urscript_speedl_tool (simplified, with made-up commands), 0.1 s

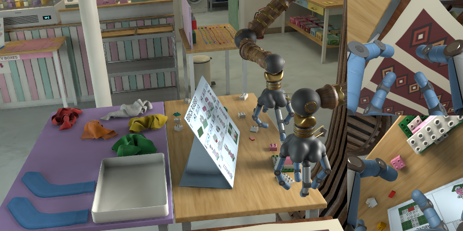R 368 786 1561, 1 100 -1, -100 1 -4, 42, tips 0 -31 163, 146 0 158, 0 31 163, -146 0 158. L 344 749 1071, 0 100 0, 100 0 -9, 60, tips 0 40 179, 40 0 179, 0 -40 179, -40 0 179. Base. Camera 909, -3 41 91, 100 8 0

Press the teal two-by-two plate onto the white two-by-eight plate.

right: speedl(in_tool([-0.233, 0.046, -0.010, -0.04, 0.00, -0.19]), a=5)
right: rq_move(200)
right: set_thumb([0.000, 0.000, 0.000])
right: set_index([0.000, 0.000, 0.000])
right: set_middle([0.000, 0.000, 0.000])
right: set_ring([0.000, 0.000, 0.000])
left: speedl(in_tool([0.000, 0.000, 0.000, 0.00, 0.00, 0.00]), a=5)
left: rq_move(176)
left: set_thumb([0.000, 0.000, 0.000])
left: set_index([0.000, 0.000, 0.000])
left: set_middle([0.000, 0.000, 0.000])
left: set_ring([0.000, 0.000, 0.000])
set_base([0.000, 0.000, 0.00])
